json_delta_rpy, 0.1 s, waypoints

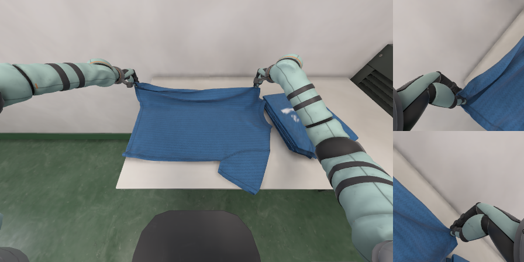R 707 -289 129, 21 -1 -98, 98 -4 21, 0, tips 13 34 104, 18 40 105, 3 39 105. L 729 298 116, 27 -4 -96, -95 13 -27, 0, tips 13 -35 105, 19 -44 106, 3 -38 105. Base. Head 0 45. Camera 163 0 517, 58 0 -82, 0 -100 0

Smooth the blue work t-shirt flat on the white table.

{"right": {"position": {"x": -12.0, "y": 0.2, "z": -16.8}, "rotation": {"roll": 0.1, "pitch": -2.0, "yaw": -0.1}, "grip": 0.01, "thumb": {"thumb_x": 6.3, "thumb_y": 40.6, "thumb_z": -28.9}, "index": {"index_x": -4.4, "index_y": -28.3, "index_z": -19.4}, "middle": {"middle_x": 2.1, "middle_y": -13.7, "middle_z": -9.4}}, "left": {"position": {"x": -4.9, "y": -0.4, "z": -9.5}, "rotation": {"roll": 0.0, "pitch": 1.1, "yaw": 0.6}, "thumb": {"thumb_x": 7.2, "thumb_y": -41.9, "thumb_z": -30.1}, "index": {"index_x": -4.5, "index_y": 30.9, "index_z": -19.3}, "middle": {"middle_x": 1.5, "middle_y": 15.1, "middle_z": -10.5}}, "base": {"forward": 1.0, "left": 0.0, "turn_left": 0.0}, "head": {"pan": 0.0, "tilt": -0.1}}
